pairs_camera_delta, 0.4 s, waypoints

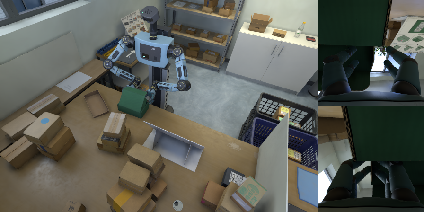R -308 -97 1580, -45 64 -62, 89 32 -32, 0, tips 18 -6 130, 19 7 130, -19 7 130, -19 -6 130. L -113 -50 1541, -39 67 -63, 92 33 -22, 64, tips 18 40 131, 19 -40 131, -19 -39 131, -19 40 131. Base. Camera 1186, 3 -70 -72

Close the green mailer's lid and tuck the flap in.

R: position x=+1 y=+0 z=+0 rotation rx=-0.1 ry=+0.0 rz=+0.0 thumb thumb_x=+0 thumb_y=+22 thumb_z=-14 index index_x=+0 index_y=-31 index_z=-23 middle middle_x=+0 middle_y=-31 middle_z=-22 ring ring_x=+0 ring_y=+31 ring_z=-22 | L: position x=+53 y=+4 z=-21 rotation rx=+7.4 ry=+11.5 rz=-3.9 grip=+1 thumb thumb_x=+0 thumb_y=+1 thumb_z=+0 index index_x=+0 index_y=+0 index_z=+0 middle middle_x=+0 middle_y=+0 middle_z=+0 ring ring_x=+0 ring_y=+0 ring_z=+0 | base forward=+0 left=+0 turn_left=+0.0
